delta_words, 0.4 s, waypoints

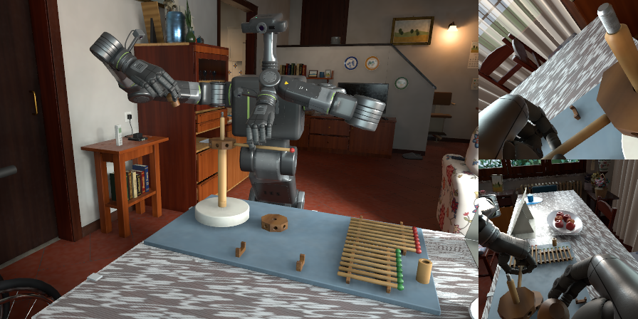R -201 67 1031, 52 76 38, 66 -8 -74, 29, tips 15 25 125, 24 69 125, 6 69 125, -10 43 56, -22 42 51. L 53 226 1013, 4 100 -1, 37 0 93, 0, tips 18 -36 106, 19 -56 108, 7 -45 63, -10 -44 56, -21 -40 52. Base. Camera 476, 0 24 97, 100 -1 0

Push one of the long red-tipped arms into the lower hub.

R right 0 tipaway 0 close 15t500512497i499495499m500494498r500499500l500500500 L left 25 away 9 cw 1 open 1t500495498i501506496m500500500r500500500l500499500 B500500500
